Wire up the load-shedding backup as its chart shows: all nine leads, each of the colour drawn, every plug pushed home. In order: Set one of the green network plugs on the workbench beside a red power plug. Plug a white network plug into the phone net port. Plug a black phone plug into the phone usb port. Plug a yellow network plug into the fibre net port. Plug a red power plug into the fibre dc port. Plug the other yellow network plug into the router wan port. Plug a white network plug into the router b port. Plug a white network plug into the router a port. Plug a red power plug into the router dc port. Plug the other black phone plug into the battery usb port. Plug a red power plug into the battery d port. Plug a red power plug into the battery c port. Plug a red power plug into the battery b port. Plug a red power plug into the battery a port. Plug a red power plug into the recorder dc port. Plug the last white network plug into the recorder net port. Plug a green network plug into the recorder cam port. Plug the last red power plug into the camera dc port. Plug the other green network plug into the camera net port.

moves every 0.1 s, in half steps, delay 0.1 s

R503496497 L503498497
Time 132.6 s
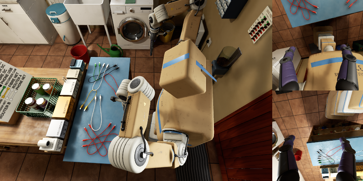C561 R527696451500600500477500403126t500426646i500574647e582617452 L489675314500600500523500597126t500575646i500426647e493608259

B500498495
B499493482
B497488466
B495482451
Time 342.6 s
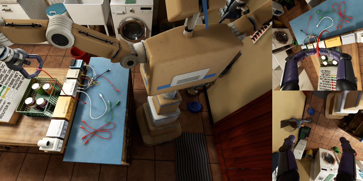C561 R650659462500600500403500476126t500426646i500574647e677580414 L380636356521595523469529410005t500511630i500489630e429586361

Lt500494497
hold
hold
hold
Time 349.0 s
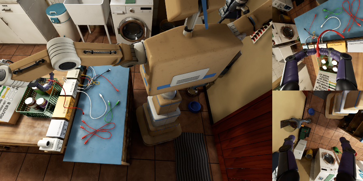C561 R650658462500600500403500476126t500426646i500574647e677581414 L388655350521588543482547413005t500511630i500489630e437590336

L574560464532474494500t500488493i500519487
L574566482521474500500t500487492i500521485
L571572507508474507500t500486491i500522484
L566576528492474512500e485446569
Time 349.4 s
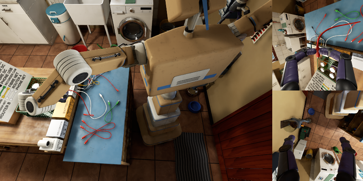C561 R650658461500600500403500476126t500426646i500574647e677581414 L403669345512576564499564423005t500511630i500489630e447591323

L557576542484476512500
L535578552482480514500
L504578562485486514500
L473572567491492513500
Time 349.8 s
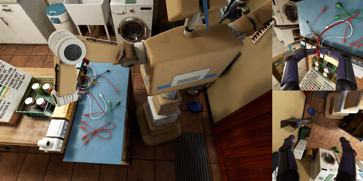C561 R650659462500600500403500476126t500426646i500574647e677580414 L412686355494582557506557418005t500511629i500489630e442583337

L451562568498496514500
R500498497 L440558572500500516500
L437554572500502516500
L437550572501502514500
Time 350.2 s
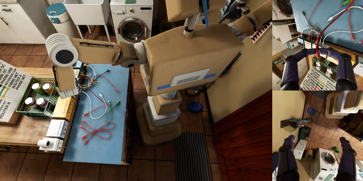C561 R650659462500600500403500476126t500426646i500574647e677580414 L402700370486582555501556417005t500511629i500489630e433590342

L442544566502500513500
L454536553502500513500
L466524539502500510500
L479512524502500507500
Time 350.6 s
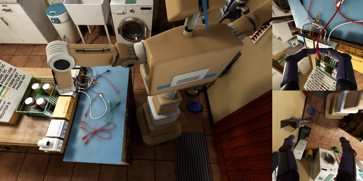C561 R650659462500600500403500476126t500426646i500574647e677581414 L390710383480580556495556418005t500511629i500489630e425601344

hold
Lt500490494i500518487
L501496498t500494497i500513491
Lt500495497i500511492
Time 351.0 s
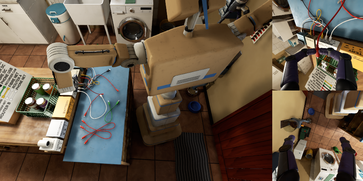C561 R650659462500600500403500476126t500426646i500574647e677580414 L388711385478580556494557418005t500511629i500489630e424603345

hold
R501502498 L501498498
R501510498e500512500 L501508498e504510493
R503520497e498524499 L501520498e505522491
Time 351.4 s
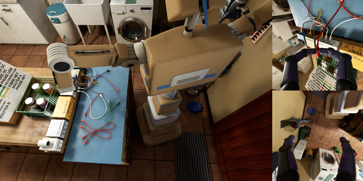C561 R650659462500600500403500476126t500426646i500574647e677581414 L388712385478580556494557418005t500511630i500489630e424604345

R503532497e498536499 L503532497e504534493
R504542498e502542501 L503540497e502542494
R503552500e505548504 L503550500e500550494
R501552498e503548503 L503550500e498550496
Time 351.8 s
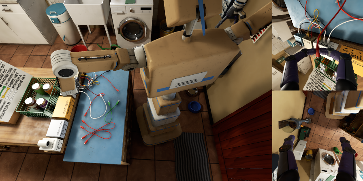C561 R650667462500600500403500476126t500426646i500574647e677588414 L388720385478579557494557418005t500511630i500489630e424611343

R501544498e500544500 L501544498e501544496
R504540498e500542500 L501538498e503540497
R504540498e500542500 L501538498e503540497
R503542497e500544500 L503540500e503542497
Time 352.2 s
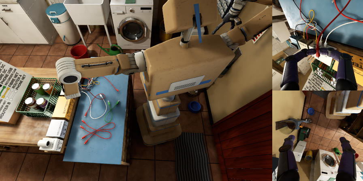C561 R650677462500600500403500476126t500426646i500574647e677597415 L388730385478580556494557418005t500511630i500489630e424621342

R501540498e500542500 L503540500e503542497
R501540498e500542500 L501540498e501542498
R501542498e500542500 L501538498e501540498
R503540497e500542500 L501536498e503538497
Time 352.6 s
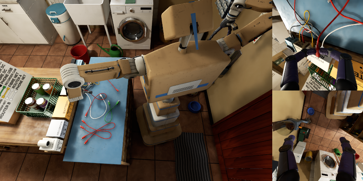C561 R650687462500600500403500476126t500426646i500574647e677607415 L388740385478580556494557418005t500511630i500489630e424631342

R504538498e500542500 L503538497e503540497
R503540500e500542500 L503540497e503542497
R501540498e500542500 L503538500e503540497
R501540498e500542500 L503538500e503542497
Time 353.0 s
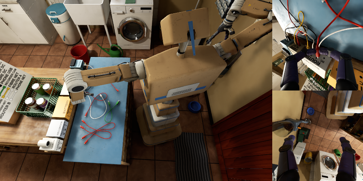C561 R650696462500600500403500476126t500426646i500574647e677616415 L388748384478580556494557418005t500511630i500489630e425639341

R501534498e497540497 L501532498e504536495
R504524498e495532496 L501524498e507528495
R504510498e497516497 Le505512497
hold
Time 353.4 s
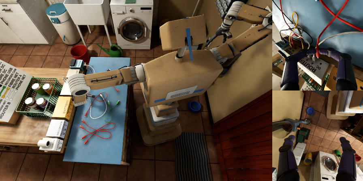C561 R650702462500600500403500476126t500426646i500574647e677624414 L388755385478580556494557418005t500511630i500489630e426647340

hold
R501500498
hold
hold
L489504498506500500500
